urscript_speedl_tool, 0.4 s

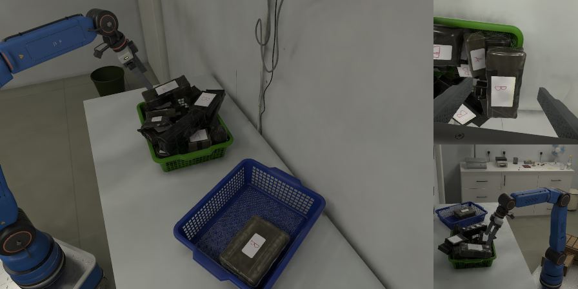R -295 648 1120, 38 90 20, -33 -7 94, 116. Camera 886, 0 67 74, 100 1 0

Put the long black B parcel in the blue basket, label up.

speedl(in_tool([-0.015, 0.002, 0.021, 0.05, -0.09, -0.14]), a=5)
rq_move(24)
